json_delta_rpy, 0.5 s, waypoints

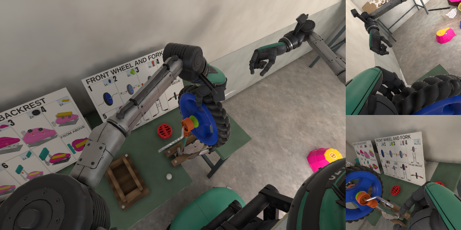R 429 -309 307, -48 75 -45, 87 39 -29, 9, tips 15 30 124, 16 64 126, 7 44 74, -10 40 67, -21 39 60. L 407 -29 355, 0 -1 -100, 1 100 -1, 44, tips 15 -15 124, 21 -74 125, 4 -75 124, -12 -74 122, -28 -71 109. Base. Camera 191 276 804, 42 -34 -84, -56 -83 5

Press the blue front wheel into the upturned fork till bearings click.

{"right": {"position": {"x": 1.7, "y": -0.1, "z": -0.2}, "rotation": {"roll": 0.0, "pitch": 0.1, "yaw": 0.0}, "thumb": {"thumb_x": 0.1, "thumb_y": 0.3, "thumb_z": 0.1}, "index": {"index_x": -0.1, "index_y": -0.1, "index_z": 0.0}, "middle": {"middle_x": 0.0, "middle_y": -0.1, "middle_z": 0.0}, "little": {"little_x": 0.2, "little_y": 0.0, "little_z": 0.1}}, "left": {"position": {"x": 0.0, "y": 0.0, "z": 10.0}, "rotation": {"roll": 0.6, "pitch": 0.9, "yaw": 0.1}, "grip": 0.31, "thumb": {"thumb_x": 4.2, "thumb_y": -48.2, "thumb_z": -18.7}, "index": {"index_x": -0.6, "index_y": 26.2, "index_z": -7.6}, "middle": {"middle_x": 1.0, "middle_y": 14.4, "middle_z": -4.1}, "ring": {"ring_x": 0.5, "ring_y": 5.3, "ring_z": -0.6}, "little": {"little_x": 0.1, "little_y": 0.1, "little_z": 0.0}}, "base": {"forward": 0.1, "left": -0.1, "turn_left": 0.0}}
